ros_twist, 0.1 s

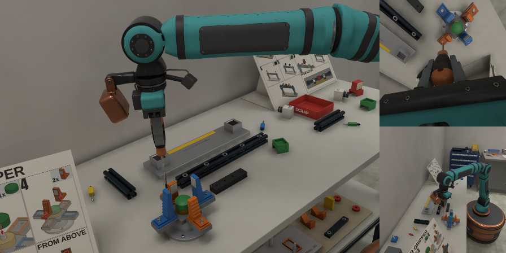R 520 627 230, 0 0 -100, -86 51 0, 31. Camera -116 944 620, 75 -47 -47, -57 -81 -9

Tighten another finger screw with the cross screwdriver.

twist: {linear: {x: -0.013, y: 0.089, z: 0.017}, angular: {x: 0.02, y: 0.00, z: 1.89}}
gripper: {position: 0.022}
